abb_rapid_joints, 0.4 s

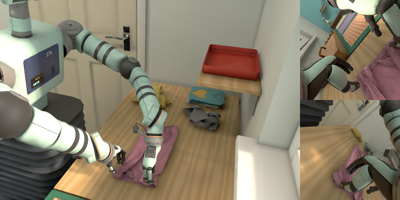R joints 100 55 -125 113 27 -2 45, 429 -104 53, 14 4 -99, 9 99 5, 33, tips 12 16 104, 18 62 105, 4 62 105. L joints 80 14 -74 55 101 -53 -23, 556 -101 48, 13 6 -99, -9 100 5, 33, tips 12 -17 104, 18 -62 105, 3 -63 105. Torso joints 228. Base. Camera 719 -689 723, -24 82 -52, 95 30 2
T_ROB_R: MoveAbsJ [100.3,55.3,-125.0,112.9,27.5,-2.4,44.9], vmax, fine, tool0;
T_ROB_R: g_MoveTo 33.3;
T_ROB_R: Set_thumb [12.2,16.3,104.2];
T_ROB_R: Set_index [17.9,62.0,105.3];
T_ROB_R: Set_middle [3.5,62.5,105.5];
T_ROB_L: MoveAbsJ [79.5,13.7,-73.8,55.3,101.5,-53.1,-23.1], vmax, fine, tool0;
T_ROB_L: g_MoveTo 33.0;
T_ROB_L: Set_thumb [12.1,-16.7,104.2];
T_ROB_L: Set_index [18.0,-62.1,105.3];
T_ROB_L: Set_middle [3.3,-62.7,105.5];
Set_torso [228.2];
Set_base [0.0,0.0,0.0];

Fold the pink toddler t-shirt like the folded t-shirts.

T_ROB_R: MoveAbsJ [97.4,54.0,-123.7,110.6,26.9,-2.4,44.3], vmax, fine, tool0;
T_ROB_R: Set_thumb [12.4,16.8,104.2];
T_ROB_R: Set_index [17.9,62.1,105.2];
T_ROB_R: Set_middle [3.6,62.6,105.4];
T_ROB_L: MoveAbsJ [78.2,13.2,-73.8,54.3,100.8,-52.3,-24.5], vmax, fine, tool0;
T_ROB_L: g_MoveTo 32.9;
T_ROB_L: Set_thumb [12.3,-17.1,104.2];
T_ROB_L: Set_index [18.0,-62.1,105.2];
T_ROB_L: Set_middle [3.3,-62.8,105.4];
Set_base [0.0,-0.1,0.0];
